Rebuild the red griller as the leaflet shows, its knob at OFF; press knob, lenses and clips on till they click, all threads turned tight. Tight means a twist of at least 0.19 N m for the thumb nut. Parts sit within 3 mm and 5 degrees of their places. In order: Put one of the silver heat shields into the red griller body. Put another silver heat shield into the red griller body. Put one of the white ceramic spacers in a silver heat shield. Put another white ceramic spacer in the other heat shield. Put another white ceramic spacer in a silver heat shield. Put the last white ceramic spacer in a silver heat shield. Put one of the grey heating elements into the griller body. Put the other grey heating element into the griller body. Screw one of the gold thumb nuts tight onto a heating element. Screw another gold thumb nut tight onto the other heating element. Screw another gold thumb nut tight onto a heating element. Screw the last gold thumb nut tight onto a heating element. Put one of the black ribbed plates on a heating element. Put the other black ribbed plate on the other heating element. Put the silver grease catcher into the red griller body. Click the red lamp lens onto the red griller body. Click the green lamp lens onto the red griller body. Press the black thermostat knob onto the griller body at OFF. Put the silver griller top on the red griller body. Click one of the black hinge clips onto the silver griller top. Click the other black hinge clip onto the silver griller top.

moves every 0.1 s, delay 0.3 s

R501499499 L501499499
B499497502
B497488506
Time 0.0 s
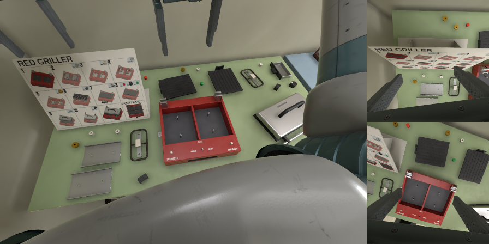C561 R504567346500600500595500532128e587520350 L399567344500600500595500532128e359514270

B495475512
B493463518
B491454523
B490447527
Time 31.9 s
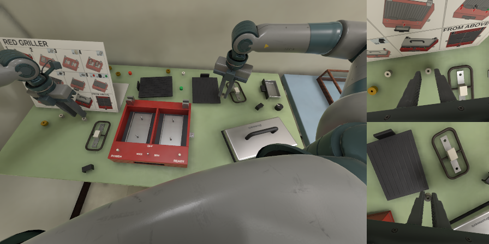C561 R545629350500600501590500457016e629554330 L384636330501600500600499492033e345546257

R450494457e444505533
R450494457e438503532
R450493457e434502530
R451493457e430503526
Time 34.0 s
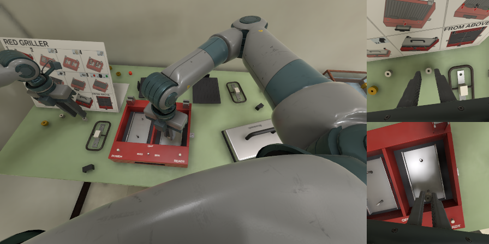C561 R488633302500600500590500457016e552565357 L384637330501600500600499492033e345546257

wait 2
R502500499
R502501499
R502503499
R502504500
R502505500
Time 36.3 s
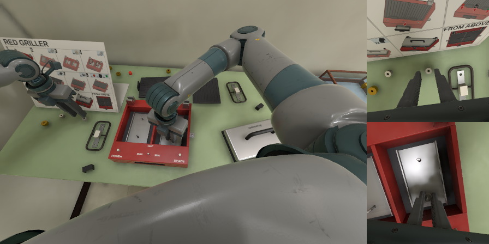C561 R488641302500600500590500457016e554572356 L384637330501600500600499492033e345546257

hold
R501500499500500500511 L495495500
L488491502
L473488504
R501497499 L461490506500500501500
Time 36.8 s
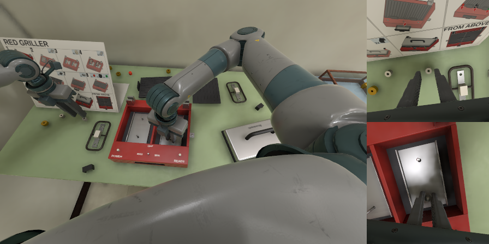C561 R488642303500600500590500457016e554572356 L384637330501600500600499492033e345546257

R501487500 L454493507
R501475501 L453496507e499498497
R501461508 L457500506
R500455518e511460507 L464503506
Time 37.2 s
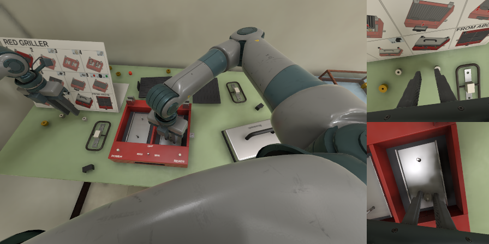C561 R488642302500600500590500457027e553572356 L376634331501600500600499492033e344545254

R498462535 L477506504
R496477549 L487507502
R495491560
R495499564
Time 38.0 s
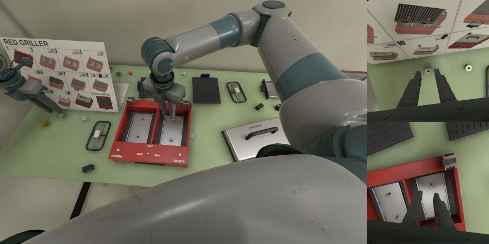C561 R486625325500600499590499457027e564556358 L356636334500600500600500492033e343546252

R507504566
R511504565e509497499
R515504565
R518504564
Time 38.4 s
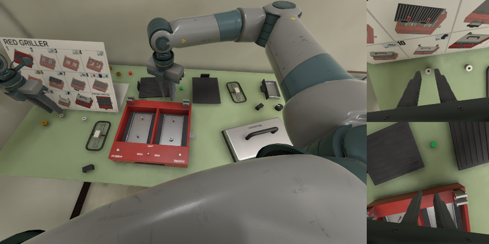C561 R485626349500600499590499457030e570556357 L356636334500600500600500492033e344546252

R521504563
R522504562
R523505560
R522507556
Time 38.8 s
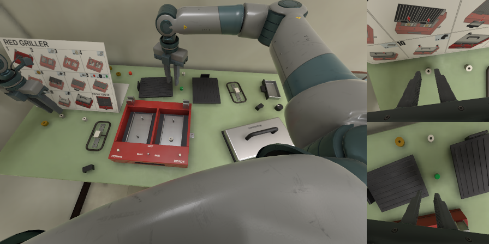C561 R490628373500600499590499457030e573556357 L356636334500600500600500492033e343546252

R520511548
R516516538
R510518523
R505517511
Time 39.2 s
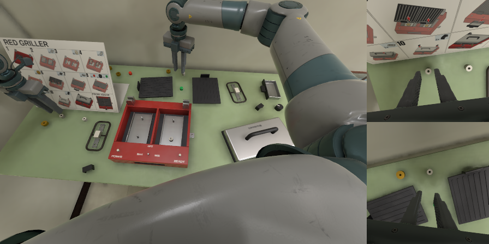C561 R497629395500600498590500457030e573556357 L356636334500600500600500492033e343546252

R501511503
hold
R501501499
hold
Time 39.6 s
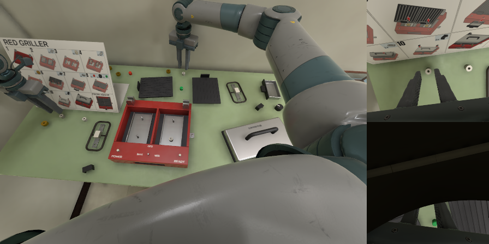C561 R502635406500600499590500457030e571559357 L356636334500600500600500492033e343546252

hold
hold
hold
L502499499
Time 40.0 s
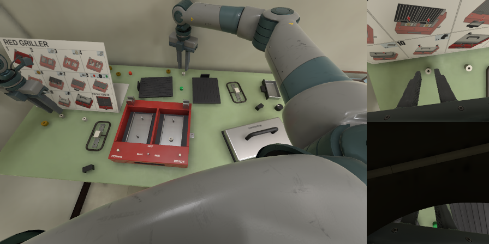C561 R501637406500600500590500457030e571560357 L356636334500600500600500492033e343546252

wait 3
L501505498
L501512497
L501518497500499500500
L501520498
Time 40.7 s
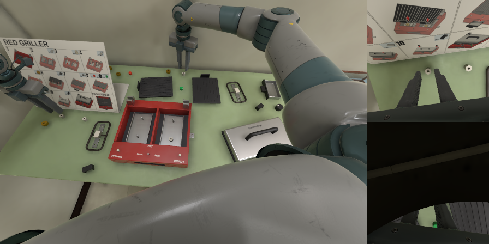C561 R502637406500600500590500457030e571560357 L356636334500600500600500492033e343546252

L501518498
L501514499
L501508499
L501503499
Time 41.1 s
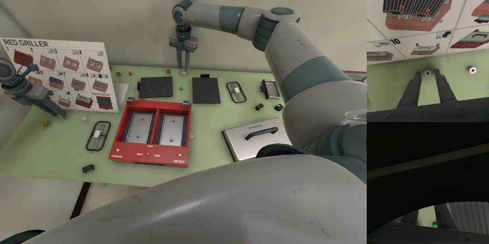C561 R502637406500600500590500457030e571560357 L356643333500600500600500493033e344549253

hold
L500498499500500500476
hold
hold
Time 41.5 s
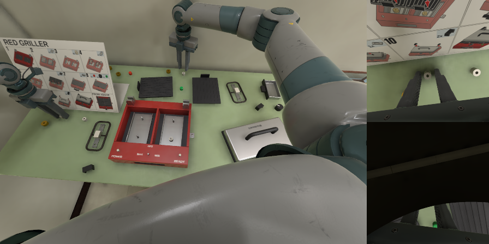C561 R501637406500600500590500457030e571560357 L356646333500600500600500492033e344551253

hold
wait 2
L503489499
L507479498
L519470495
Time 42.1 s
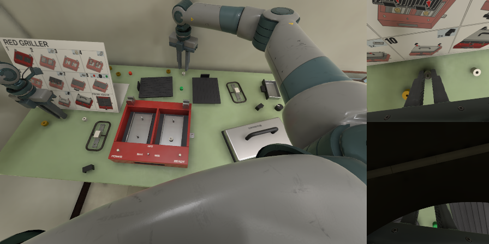C561 R502637406500600500590500457030e571560357 L356646333500600500600500492017e344551253

L532468490
Re497501500 L546474486e500486500
L555482483
L559488482
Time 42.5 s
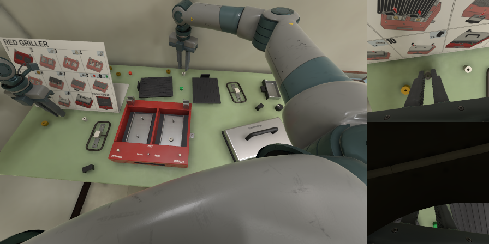C561 R502637406500600500590500457030e571560357 L360639332500600500600500493017e343549252

L560491482
L561492482
L561492482e508495519
L561491482e511494524
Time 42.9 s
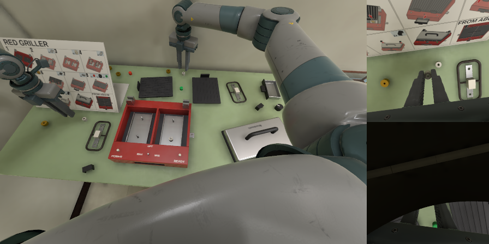C561 R501637406500600500590500457030e571560357 L379633327499600500600501493017e343544251

L561491482e513494527
L561492481e515496530
L561492481500501499500e519497533
L561492481
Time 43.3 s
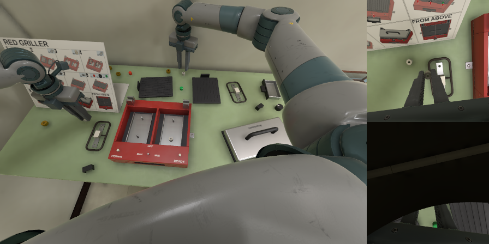C561 R501637406500600500590500457030e571560357 L401630320499600500600501493017e346542257

L561492482
L560491482
L559493482
L555496483
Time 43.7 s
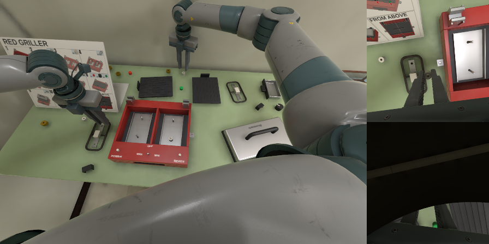C561 R501636406500600500590500457030e571559357 L423627314499600501600501492017e352540268

L549501485
L537510488e527508529
L526518491e520512521
L513520494
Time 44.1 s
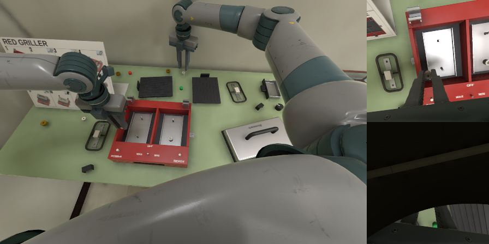C561 R501636406500600500590500457030e570559357 L443625308499600501600501492017e362539283

L505518497
L501510499
hold
L500500499
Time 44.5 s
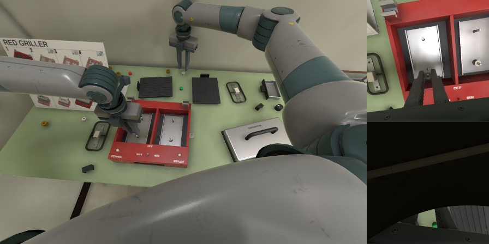C561 R501637406500600500590500457030e570560356 L452631305500600500600500492017e371543292

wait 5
L499500499
hold
hold
hold
hold
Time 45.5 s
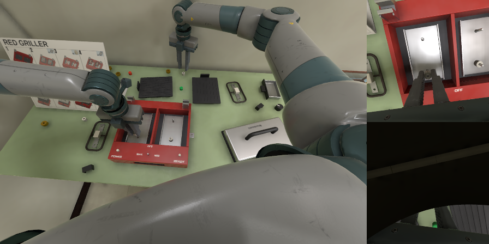C561 R501637406500600500590500457030e570560357 L452633305500600500600500492017e371545292

L500500498
L500501497
L500502497
L500503497
L500505498
L500505498
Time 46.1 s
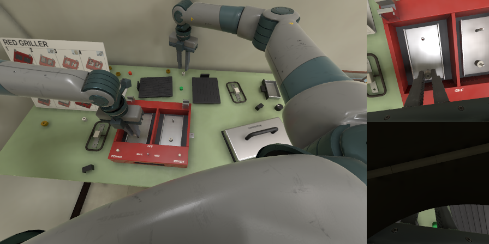C561 R501637406500600500590500457030e570560357 L452634305500600500600500492017e371546292

L500506499
L500505499
L500506499
L500505499
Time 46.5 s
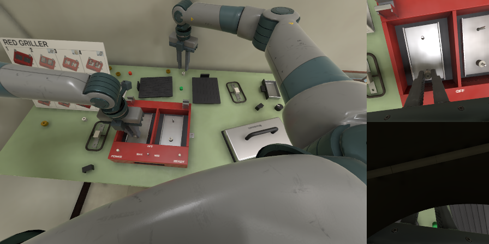C561 R501637406500600500590500457030e570560357 L452635305500600500600500492017e371547292

L500505499
L500505499
L500508499
L500499499
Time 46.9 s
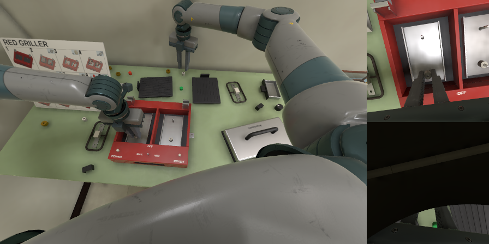C561 R501637406500600500590500457030e570560357 L452638305500600500600500492017e371549292

hold
hold
L500498498
hold
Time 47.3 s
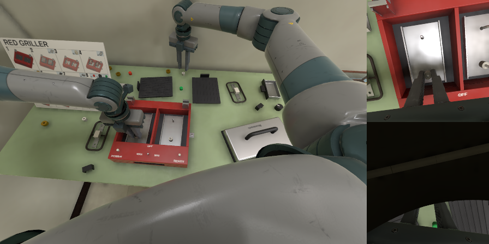C561 R501637406500600500590500457030e570560357 L452639305500600500600500492017e371550292

hold
L500500499
hold
L500501499
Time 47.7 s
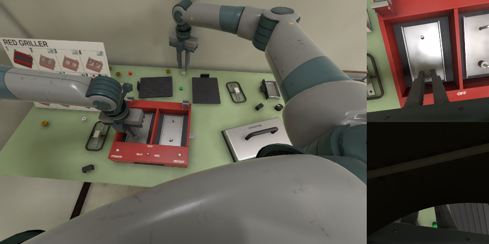C561 R501637406500600500590500457030e570560357 L452638305500600500600500492017e371549292

L501501500
hold
L501501500
hold
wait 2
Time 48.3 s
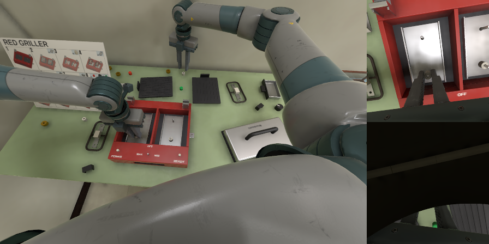C561 R501637406500600500590500457030e570560357 L452638305500600500600500492017e371550292

hold
L500500499
L500502499
L500504499
L500504499
L500504499
L500504499
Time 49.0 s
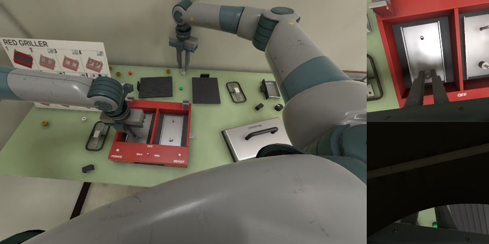C561 R501637406500600500590500457030e570560357 L452639305500600500600500492017e371550292

L500505499
L500504499
L500503499
hold
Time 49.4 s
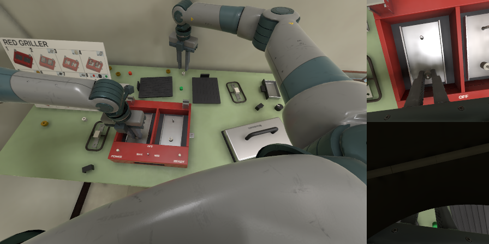C561 R501637406500600500590500457030e570560357 L452641305500600500600500492017e371551292

hold
hold
R500505498 L500500499500500500510
R501512497
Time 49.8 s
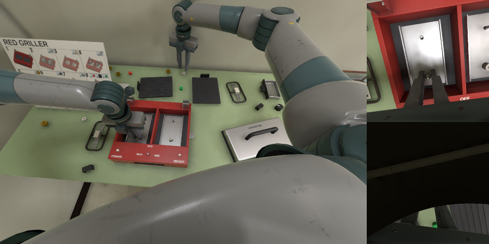C561 R501637406500600500590500457030e570560357 L452642305500600500600500492017e371553292

R501517496
R501518497 L500497499
R500516498 L500488499
R500513499 L499475499
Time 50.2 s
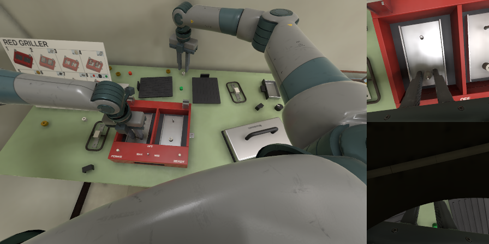C561 R502640406500600499590500457030e570561356 L452642305500600500600500492027e371553292

R500508499 L493462502
R500502499501500500479 L484455505
L468464510
L454479515500500500503e470482465
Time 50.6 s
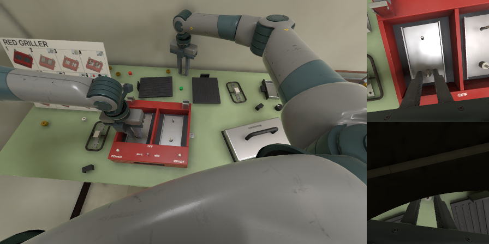C561 R502646405500600499590500457030e570564356 L451637305500600500600500492027e371550292

L444495519
L443502520
L460504513
hold
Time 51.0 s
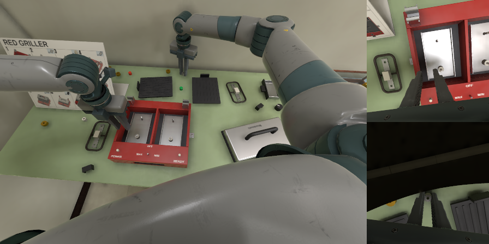C561 R502646406500600500590500457016e570564356 L439626310500600500600500492030e362540284

L496500501
L501499500500500501500
hold
hold
